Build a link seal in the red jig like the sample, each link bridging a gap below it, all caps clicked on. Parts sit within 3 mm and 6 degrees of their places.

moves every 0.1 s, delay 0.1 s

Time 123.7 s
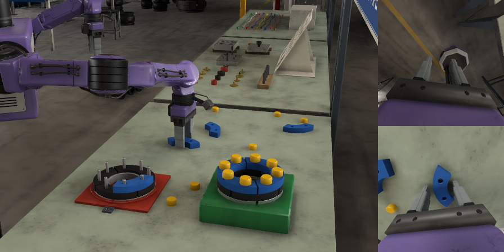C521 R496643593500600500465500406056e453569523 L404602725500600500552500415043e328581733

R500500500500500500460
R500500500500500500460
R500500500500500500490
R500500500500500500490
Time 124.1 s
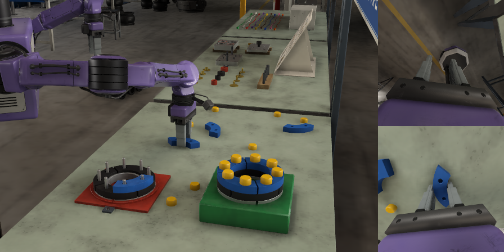C521 R496643593500600500465500406030e453569523 L404602725500600500552500415043e328581733

R500500500500500500490
R500500500500500500490
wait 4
R500491499500501500500
R499481498500502501500
R497466492500506501500
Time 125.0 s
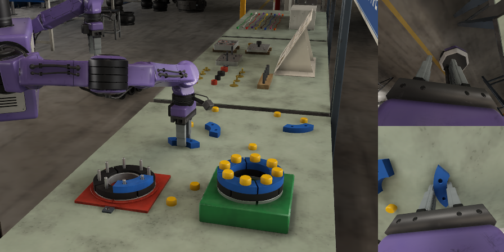C521 R496643593500600500465500406029e453569523 L404602725500600500552500415043e328581733

R493456484500510501500
R488455469500514500500
R484460456500516500500
R480470445499517500500
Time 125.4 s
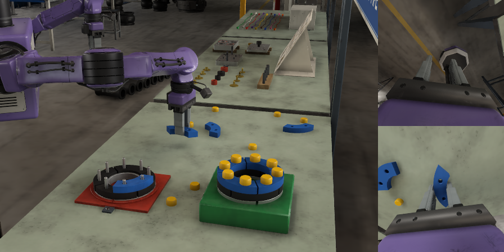C521 R495631589500600500456500410029e450563518 L404602725500600500552500415043e328581733

R478479439499517501500
R476488436499517501500
R476494435500517501500
R475498435500516501500
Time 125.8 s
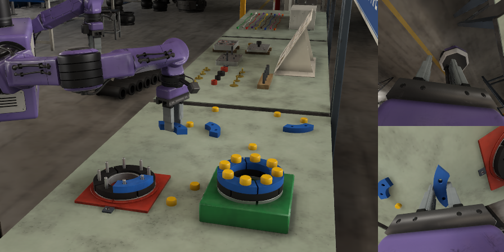C521 R487622567500600500438500422029e437561497 L404602725500600500552500415043e328581733

R475500435500516501500
R475502435499516501500
R476504436499517501500
R478506440499516500500
